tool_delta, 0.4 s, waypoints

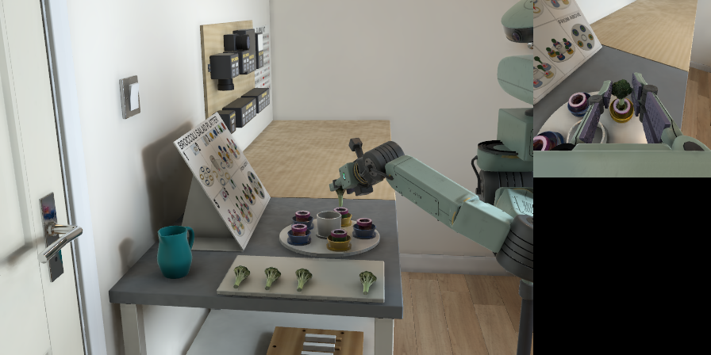R 175 428 1474, -26 46 85, 95 -1 30, 31. Base. Camera 545, -1 26 96, 100 3 0

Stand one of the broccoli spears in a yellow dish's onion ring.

R477500511500500500491
